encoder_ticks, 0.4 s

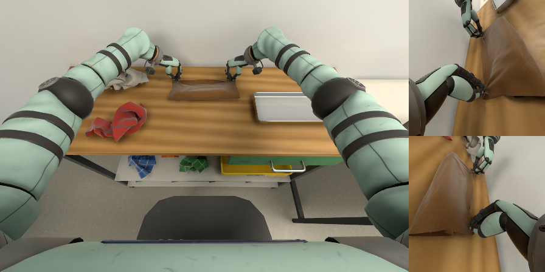R joints 75 28 -55 37 117 -67 -33, 665 -118 868, 0 2 -100, 47 88 2, 0, tips 13 36 103, 18 45 105, 3 44 104. L joints 75 29 -57 38 118 -65 -32, 665 122 869, 0 -2 -100, -49 87 -2, 0, tips 12 -37 103, 18 -46 105, 3 -43 104. Torso joints 249. Base. Head 0 55. Camera 127 0 1355, 47 0 -88, 0 -100 0
2896,2367,1421,2469,3377,1290,1669,0,13,36,103,18,45,105,3,44,104,2898,2381,1398,2485,3387,1306,1682,0,12,-37,103,18,-46,105,3,-43,104,249,0,0,2048,2047,2674

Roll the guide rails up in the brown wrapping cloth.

2894,2361,1424,2457,3377,1292,1659,0,14,43,100,17,39,102,3,43,103,2895,2375,1401,2474,3386,1308,1672,0,14,-43,101,17,-39,103,3,-43,104,249,0,0,2048,2045,2674
